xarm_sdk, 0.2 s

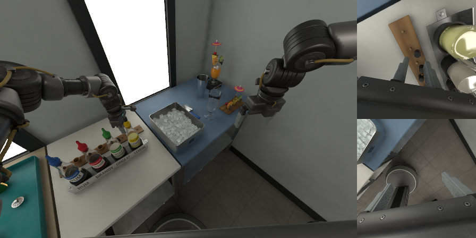R 451 -310 281, 0 0 -100, 9 -100 0, 110. L 605 281 88, 0 0 -100, -100 -2 0, 34. Base. Camera 130 -4 668, 68 -4 -74, -5 -100 0
right.set_servo_cartesian([450.8, -309.8, 280.8, -179.9, 0.2, 5.4])
right.set_gripper_position(850)
left.set_servo_cartesian([605.4, 280.8, 87.8, 179.9, 0.0, -88.6])
left.set_gripper_position(261)
base.move(0.0, 0.0, 0.0)

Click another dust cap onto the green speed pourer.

right.set_servo_cartesian([450.2, -310.0, 280.9, -179.8, 0.1, 5.4])
left.set_servo_cartesian([603.7, 280.1, 81.3, 179.9, 0.0, -88.5])
